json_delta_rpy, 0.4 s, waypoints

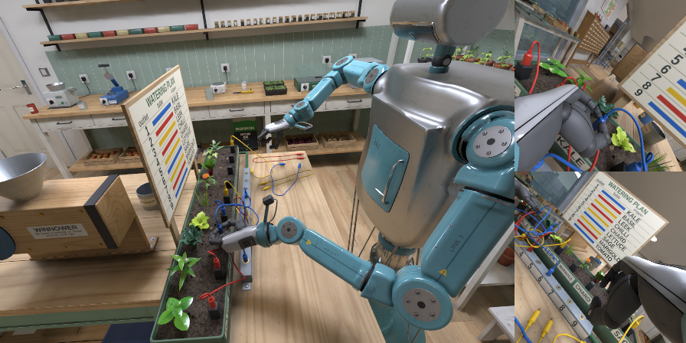R 445 -329 173, 43 14 -89, 85 26 45, 12, tips 18 28 106, 17 66 108, 6 43 74. L 608 87 144, 63 -75 -23, -73 -66 17, 2, tips 17 -34 106, 18 -57 109, 6 -45 62. Base. Camera 474 597 652, 1 -84 -54, -100 3 -7

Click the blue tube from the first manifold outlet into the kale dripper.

{"right": {"thumb": {"thumb_x": 0.0, "thumb_y": -0.2, "thumb_z": 0.0}, "index": {"index_x": -0.2, "index_y": 0.0, "index_z": -0.1}, "middle": {"middle_x": -0.8, "middle_y": 0.0, "middle_z": 0.3}}, "left": {"position": {"x": 0.9, "y": 1.0, "z": 0.8}, "rotation": {"roll": -0.5, "pitch": -4.0, "yaw": 0.0}, "grip": 0.00, "thumb": {"thumb_x": 1.4, "thumb_y": -6.8, "thumb_z": -2.6}, "index": {"index_x": 1.0, "index_y": 6.0, "index_z": -3.0}, "middle": {"middle_x": 0.0, "middle_y": 0.0, "middle_z": 0.1}}}
